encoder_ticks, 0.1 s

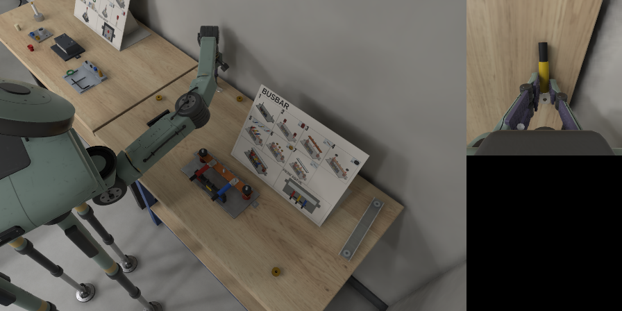R joints 2 107 -97 57 -72 94 126, 812 291 22, 0 0 -100, 95 30 0, 17. Torso joints 578. Base. Camera 241 -697 1086, 33 47 -82, 82 -57 0
2073,3262,945,2693,1224,3112,3486,17,578,0,0,2048

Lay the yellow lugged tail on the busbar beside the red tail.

2068,3282,953,2674,1234,3136,3478,8,578,0,0,2048
